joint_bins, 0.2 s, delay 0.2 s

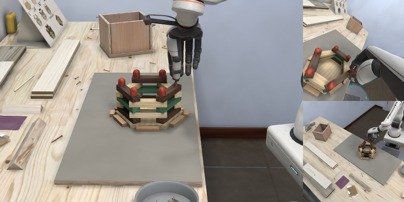R joints 6 -4 114 -65 92 77, 470 -178 162, 0 0 -100, -16 -99 0, 14, tips 22 50 176, 30 87 179, 6 84 176, -18 81 173, -39 83 155. Torso joints 326. Base. Camera 829 1246 736, -18 -89 -42, -98 20 -1

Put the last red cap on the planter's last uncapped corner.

128 128 128 128 128 128 0 128 127 129 129 129 128 128 128 128 128 128 128 128 128 128 128 128 128 128
